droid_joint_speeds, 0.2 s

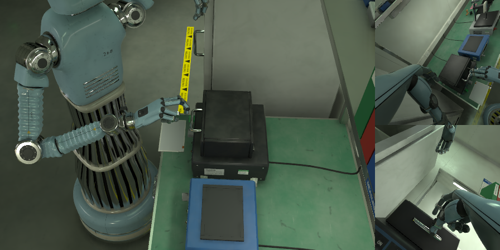R joints 18 33 -51 124 -33 -11 63, 399 125 999, 44 63 -64, 36 53 77, 36, tips 16 62 127, 26 115 127, 7 115 127, -9 63 72, -21 60 63. L joints 26 126 35 112 130 -107 63, 269 258 1332, -40 -15 -91, -85 -31 42, 108, tips 16 -23 126, 25 -155 127, 6 -155 127, -11 -156 122, -28 -156 103. Torso joints 413. Camera 1215 -524 2115, -51 43 -75, 66 75 -2

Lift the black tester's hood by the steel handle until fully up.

[-0.01, -0.24, 0.03, -0.33, -0.08, 0.19, -0.04, 0.66, 0.000, 0.000, 0.000, 0.000, 0.000, 0.000, 0.000, 0.000, 0.000, 0.000, 0.000, 0.000, 0.000, 0.000, 0.000, 0.00, 0.01, 0.00, 0.00, 0.00, 0.00, 0.00, 0.00, 0.000, 0.000, 0.000, 0.000, 0.000, 0.000, 0.000, 0.000, 0.000, 0.000, 0.000, 0.000, 0.000, 0.000, 0.000, 0.000]
